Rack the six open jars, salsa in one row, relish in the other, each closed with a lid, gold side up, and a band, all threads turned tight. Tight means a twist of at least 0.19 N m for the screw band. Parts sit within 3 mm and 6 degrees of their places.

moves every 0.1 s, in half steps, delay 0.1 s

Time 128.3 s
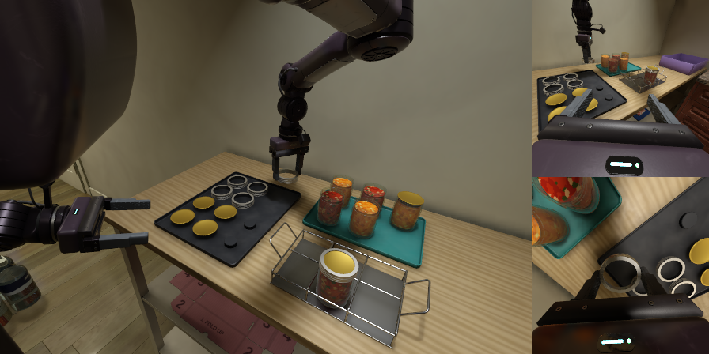C528 R521594426500600501410500456070e543494364 L443581351593518532533500406100e322520309

R611466457498492499500
R617484457500490500500
R620492456500490500500
R618494455500492500500
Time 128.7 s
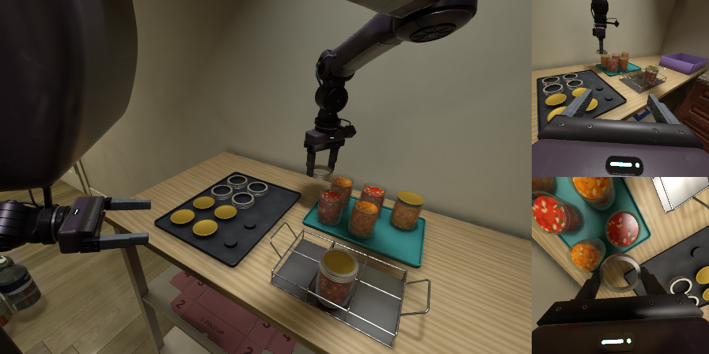C528 R546587416500600500413500450070e554486352 L443581350593518532533500406100e322520309

R618494455500492500500
R618492455500490500500
R618492455500490500500
R618494455501492498500
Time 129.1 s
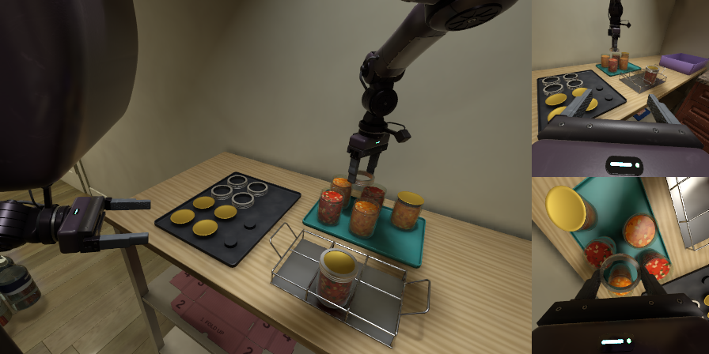C528 R573586407500600500417500444070e559482343 L443581350593518532533500406100e322520309

R611494457501492498500
R601492461500490500500
R579500470500490500500
R553514478500492497500
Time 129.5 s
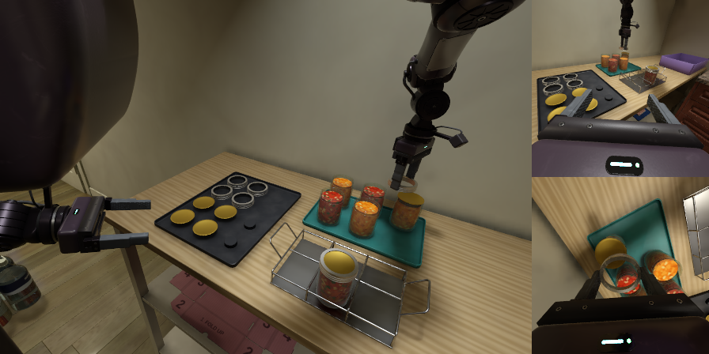C528 R597585398499600500421500438070e560482341 L443581350593518532533500406100e322520309

R527520488500492497500
R508520493
R499514494500498500500
R498504496
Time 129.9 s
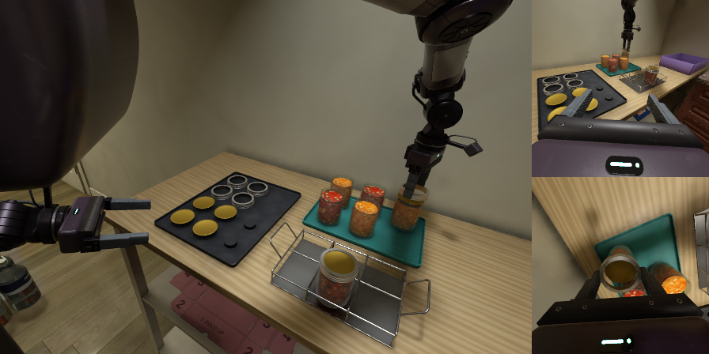C528 R602590396500600500424500435070e558486345 L443581351593518532533500406100e322520309

hold
hold
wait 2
R494498498
hold
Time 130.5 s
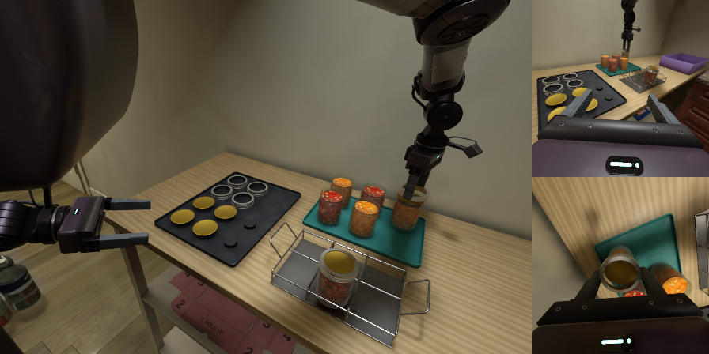C528 R602591396500600500424500435070e557487345 L443581350593518532533500406100e322520309

hold
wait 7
R497504498
R497512498
R497514498
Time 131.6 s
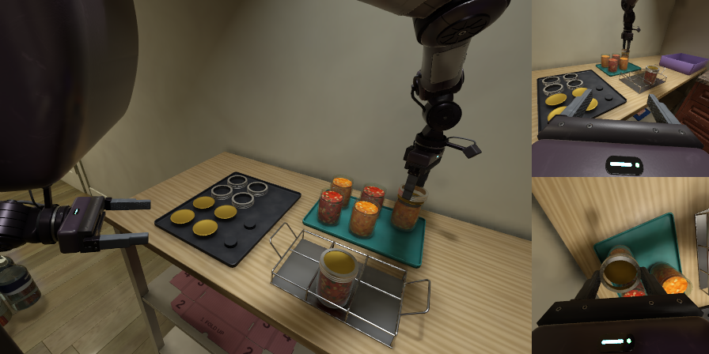C528 R602591396500600500424500435070e557487346 L443581350593518532533500406100e322520309

R497510498
R498510496
R498508496
R497504498
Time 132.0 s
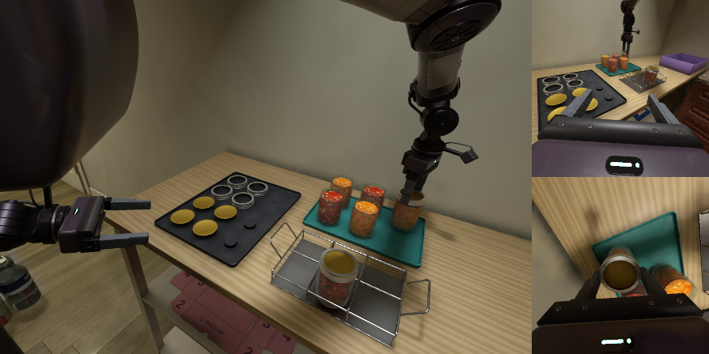C528 R602595396500600500424500435070e556489347 L443581351593518532533500406100e322520309

hold
hold
hold
R497504498500528500500
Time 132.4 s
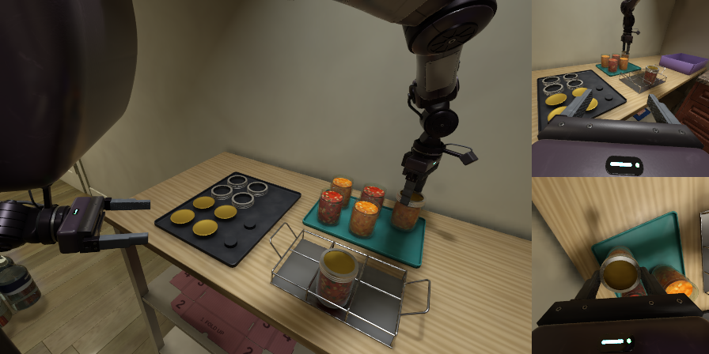C528 R602595396500600500424500435070e556490347 L443581350593518532533500406100e322520309

R497506498500560500500
R497508498500584500500
R497508498500596500500
R497508498500602500500e496504505
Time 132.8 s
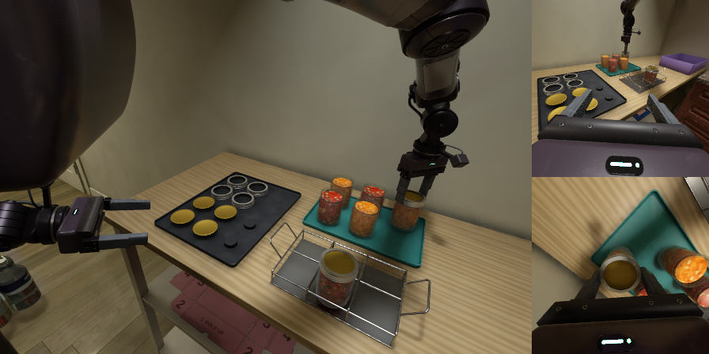C528 R602595396500600500402500478070e555491348 L443581350593518532533500406100e322520309

R495508496500604500500e498506503
R495508496500604500500
R495508496500604500500
R494508498500604500500
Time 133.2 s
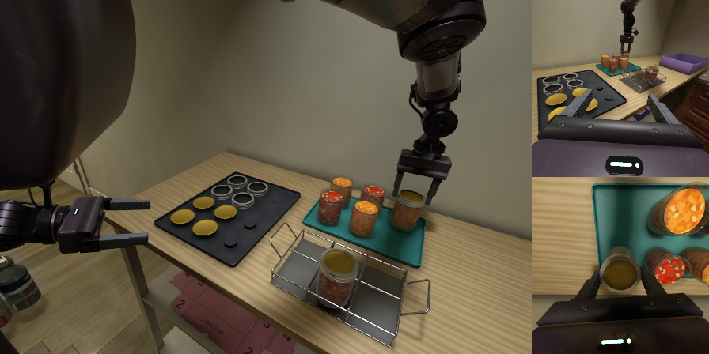C528 R602595396500600500416500554070e555492348 L443581350593518532533500406100e322520309

R494508498500604500500
R494508498500604500500
R494508498500602500500
R494508498500602500500
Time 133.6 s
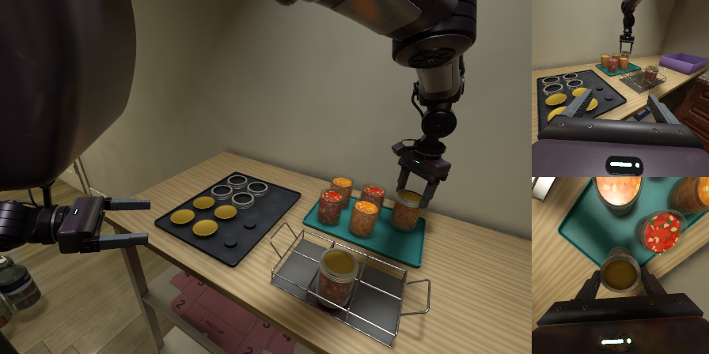C528 R602595396500600500479500598070e554494348 L443581350593518532533500406100e322520309

R494508498500602500500
R494508498500586500500
R494508498499566502500
R494508498499538502500
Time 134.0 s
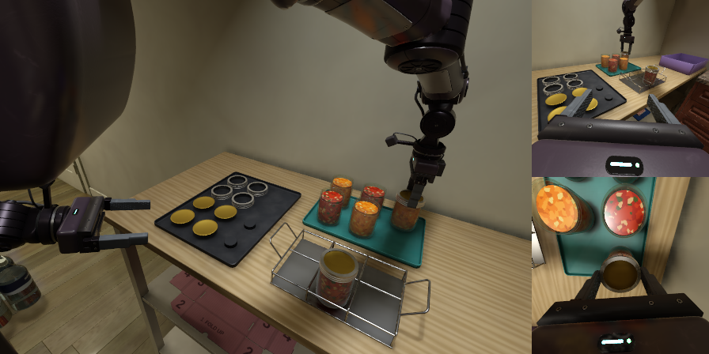C528 R602596396500600500546500589070e553497349 L443581350593518532533500406100e322520309

hold
R493508499500502500500
hold
hold
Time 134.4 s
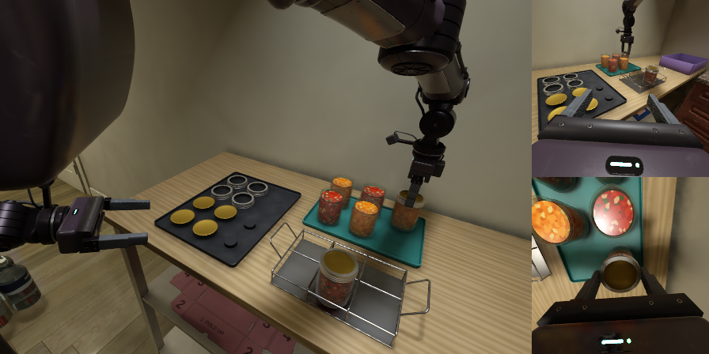C528 R602596396500600500556500583070e552498350 L443581350593518532533500406100e322520309

R494500498
R494490498500498500500
R496468499502486501500
R497444498502470501500
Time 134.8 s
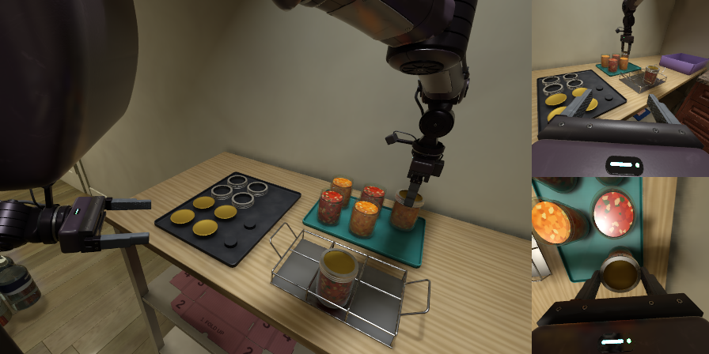C528 R602595396500600499554501584070e554497348 L443581351593518532533500406100e322520309

R495422494500444500500
R495410494500418500500
R496412495500402500500
R498428496502394501500
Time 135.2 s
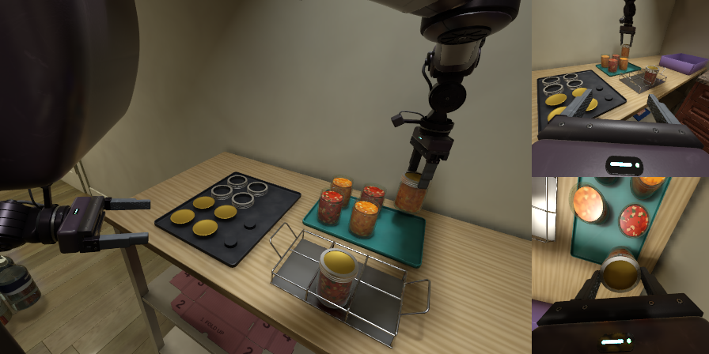C528 R602578396500600499507501600070e559486342 L443581350593518532533500406100e322520309

R498448496502390501500
R497462498501390498500
R495478496501390498500
R491488495500390500500
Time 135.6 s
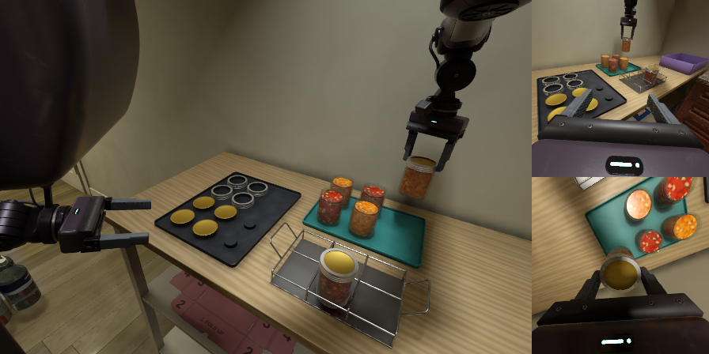C528 R602569396501600500430501571070e561480338 L443581351593518532533500406100e322520309

R479492491500390500500
R464494487500390500500
R448496482500390500500
R439496481502390501500
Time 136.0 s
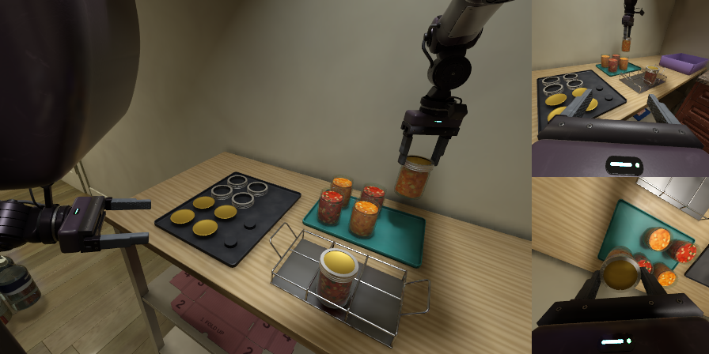C528 R597568395501600500400501494070e562476334 L443581351593518532533500406100e322520309

R437494479502390501500
R436494481500392500500
R436496481498392499500e501480483
R442496483499396502500e500486487
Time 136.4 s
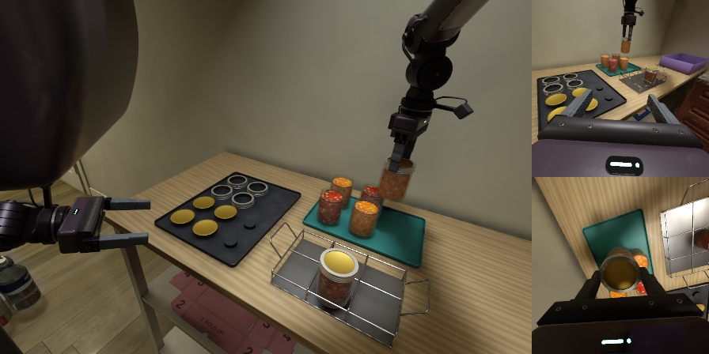C528 R583568391501600500438501421070e563466327 L443581350593518532533500406100e322520309

R459494488499428502500 L503498500
R476496492500462500500 L507498501
R485496493500476500500 L507500501
R488496493500478500500 L507500501
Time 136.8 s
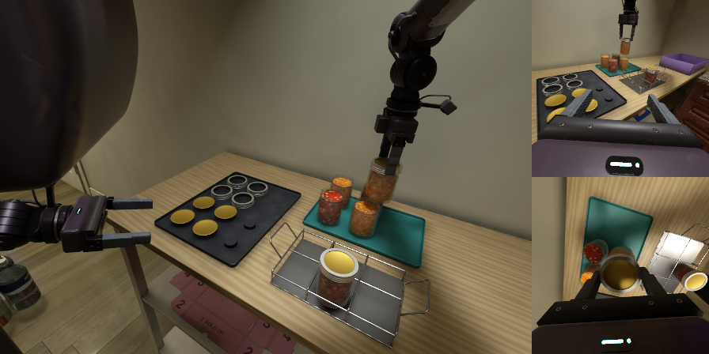C528 R575568390500600500482500402070e563463325 L444581351593518532533500406100e322521310

R486494495500478500500 L507500501
R485494493500478500500e496484505 L507500501
R486494492501480498500e488460519 L507498501
R486496492500480500500e482448527 L507498501
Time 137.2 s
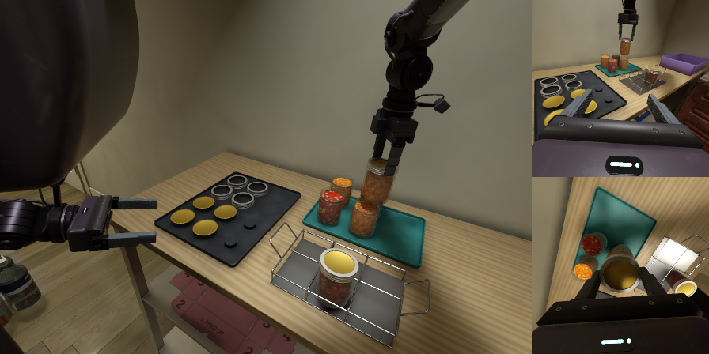C528 R572568389500600500499500400070e563461325 L446581352593518532533500406100e323522310

R482496494500476500500e480452530 L509500502
R466494491502468501500e472444536 L539500512
R448494485502460501500e457428545 L579500526
R439496481500470500500e456436544 L609502536
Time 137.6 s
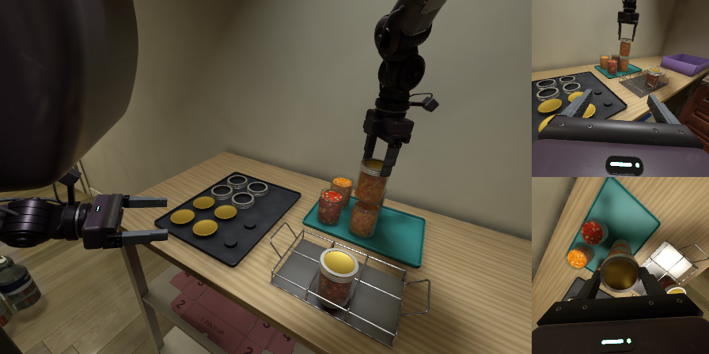C528 R566568388500600501521501402070e558449331 L454581354593517532533500406100e327524313

R436496481e470462530 L619502542
R438494482500498500500e485480509 L624500543
R439496481 L626500539
R439494481 L626500539
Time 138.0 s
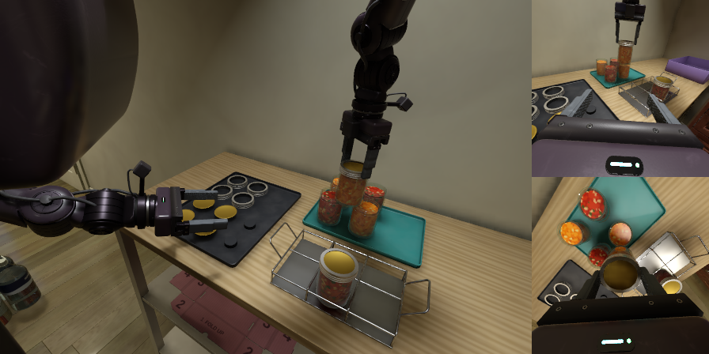C528 R553568384500600500531500405070e551438337 L481582364593517532533500406100e347535323

R437494479 L622500541e623516537
R437494479 L612500538e620506532
R438496482 L599502536e611500520
R435496483 L574502525e588496510
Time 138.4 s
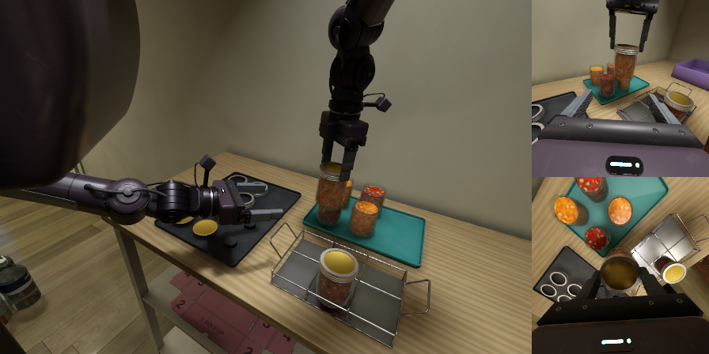C528 R539568381500600500530500405070e550437337 L508582373593517532533500406100e373539330

R436496481 L547500514e561494506
R436494481 L521500506
R436494481 L503498500
R439496481
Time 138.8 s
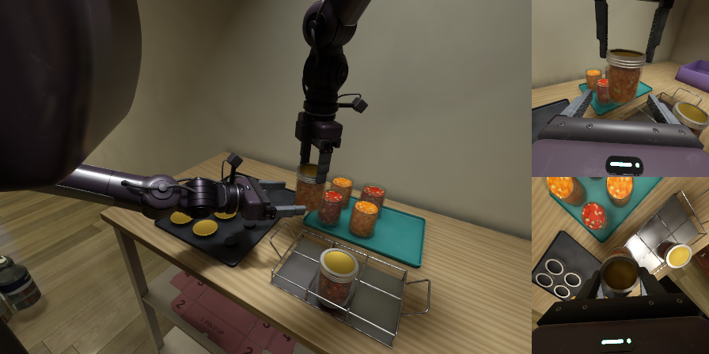C528 R526568378500600500530500405070e551439338 L518583376593517532533500406100e387539331

R445496483
R459496488
R472498491
R486496495
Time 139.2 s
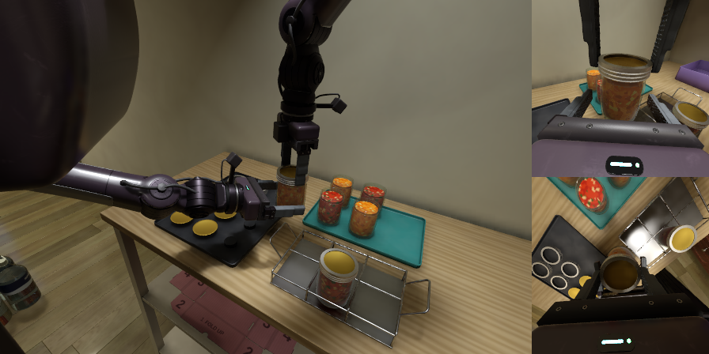C528 R515568375500600500530500405070e552443340 L517583376593518532533500406100e387539331

R494496495
hold
hold
L497498498500500500460
L498498499500500500460
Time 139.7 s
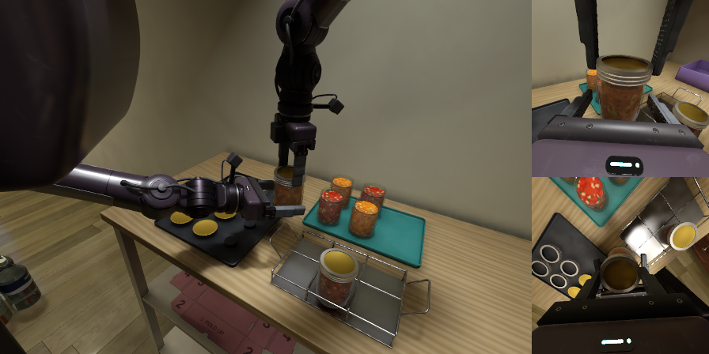C528 R514568375500600500530500405070e552444341 L517583376593518532533500406100e387539331

L500498497500500500460
hold
L498498496
hold
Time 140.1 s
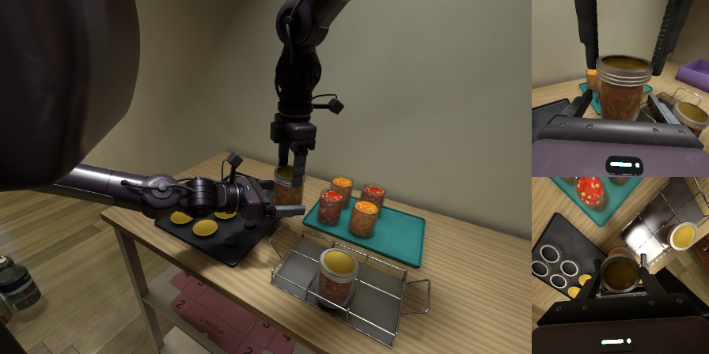C528 R514568375500600500530500405070e552444341 L518583376593518532533500406100e387539331

L497498498500500500462
hold
hold
hold
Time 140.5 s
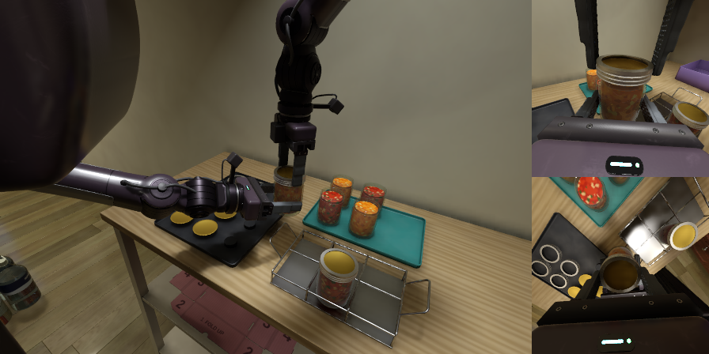C528 R514568375500600500530500405070e552444341 L518583376593518532533500406069e387539331

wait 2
R497498498500500500511
hold
R500496497
hold
L500494497501500498500
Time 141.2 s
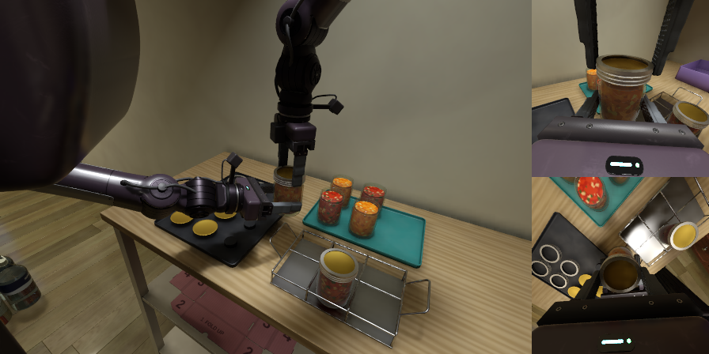C528 R514568375500600500530500405078e552444341 L517583376593518532533500406069e387539331

hold
R498498496501492498500
R497500498501476498500
R497500498500464500500
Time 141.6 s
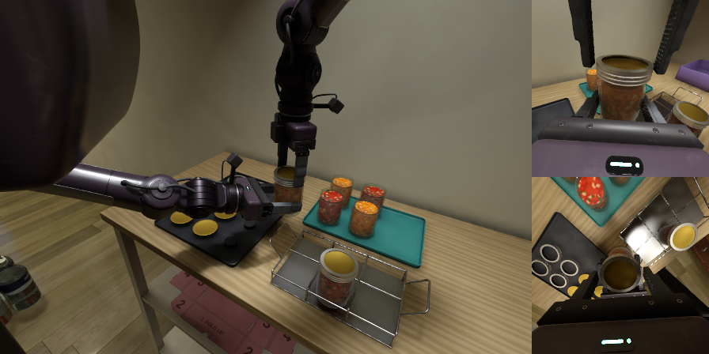C528 R514568375500600500533500405081e552443341 L518583376593518532533500406069e387539331

R500498497500466500500
R498496496500470500500
R498498496500472500500
R498498496500474500500
